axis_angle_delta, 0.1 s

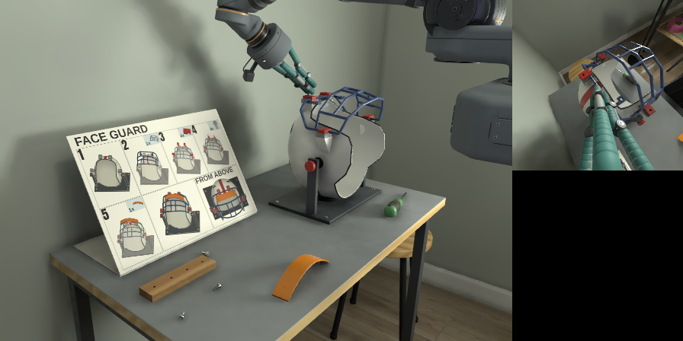R 640 -224 322, -27 -71 -65, -92 0 39, 11. Camera -15 760 472, 62 -72 -31, -76 -65 0

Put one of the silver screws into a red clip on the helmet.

position: 0.0 0.1 -0.1; rotation: 0.81 -0.38 -0.45 0.1; gripper: 0.8
